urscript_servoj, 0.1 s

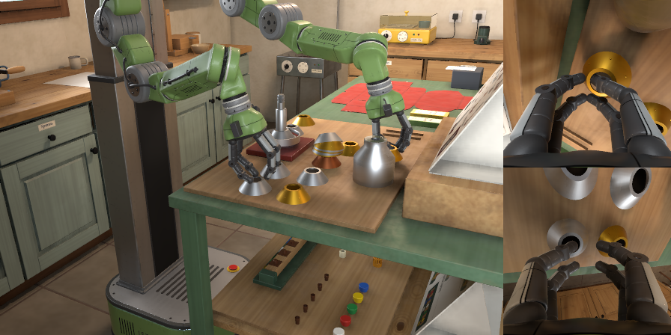R joints 16 -20 46 85 149 116 117, 494 -282 61, 30 5 -95, 94 16 31, 26, tips 18 -21 146, 18 21 147, -18 21 146, -18 -21 147. L joints -18 49 9 28 144 85 -164, 718 37 54, 29 11 -95, -89 -33 -31, 3, tips 19 9 147, 18 -10 146, -18 -7 147, -18 7 147. Torso joints 733. Base. Camera 974 -1160 481, -46 80 -38, 87 49 -3
servoj([0.2811, -0.3431, 0.8008, 1.4820, 2.5986, 2.0285, 2.0451]) # right
rq_move(201) # right
set_thumb([0.018, -0.021, 0.146]) # right
set_index([0.018, 0.021, 0.147]) # right
set_middle([-0.018, 0.021, 0.146]) # right
set_ring([-0.018, -0.021, 0.147]) # right
servoj([-0.3208, 0.8580, 0.1633, 0.4803, 2.5049, 1.4863, -2.8576]) # left
rq_move(249) # left
set_thumb([0.019, 0.009, 0.147]) # left
set_index([0.018, -0.010, 0.146]) # left
set_middle([-0.018, -0.007, 0.147]) # left
set_ring([-0.018, 0.007, 0.147]) # left
set_torso([0.733])
set_base([0.000, 0.000, 0.0000])

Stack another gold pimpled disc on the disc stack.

servoj([0.2821, -0.3461, 0.8019, 1.4850, 2.5988, 2.0288, 2.0442]) # right
set_index([0.018, 0.021, 0.146]) # right
set_middle([-0.018, 0.020, 0.146]) # right
servoj([-0.3840, 0.5807, 0.4507, 0.6736, 2.3350, 1.7770, -2.8746]) # left
rq_move(255) # left
set_thumb([0.019, -0.004, 0.141]) # left
set_index([0.018, 0.007, 0.138]) # left
set_middle([-0.018, 0.008, 0.138]) # left
set_ring([-0.018, -0.008, 0.138]) # left
set_base([0.000, 0.000, -0.0001])
